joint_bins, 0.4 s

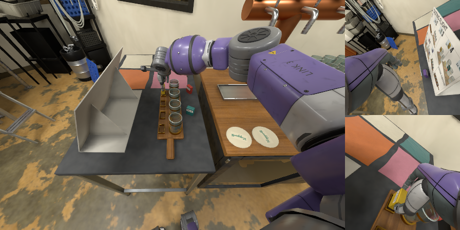R joints 116 24 -111 66 62 -57 75, 690 -163 929, 0 0 -100, 95 -33 0, 21, tips 15 21 124, 15 70 125, 6 44 66, -12 87 118. L joints 95 68 -32 120 76 -102 40, 450 300 1183, 0 0 -100, -100 0 0, 96, tips 15 12 123, 21 -106 124, 4 -106 125, -13 -107 122. Torso joints 447. Base. Head -20 50. Camera 152 -26 1327, 61 -22 -77, -34 -94 0

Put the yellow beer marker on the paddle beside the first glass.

126 128 128 128 126 129 129 18 128 128 128 128 128 128 128 128 128 128 128 128 128 128 128 128 128 128 128 255 128 128 128 128 128 128 128 128 128 128 128 128 128 128 128 128 128 128
